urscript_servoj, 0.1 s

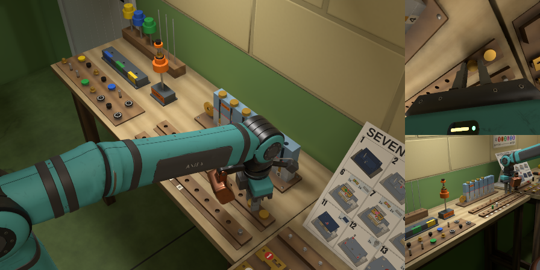R joints 21 -9 117 0 72 -163, 522 -175 20, 0 0 -100, -62 -79 0, 24. Camera -64 -468 885, 57 44 -70, 60 -80 -1
servoj([0.3641, -0.1489, 2.0399, 0.0014, 1.2503, -2.8411])
rq_move(200)

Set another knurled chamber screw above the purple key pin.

servoj([0.3634, -0.1593, 1.9889, 0.0016, 1.3112, -2.8403])
rq_move(219)
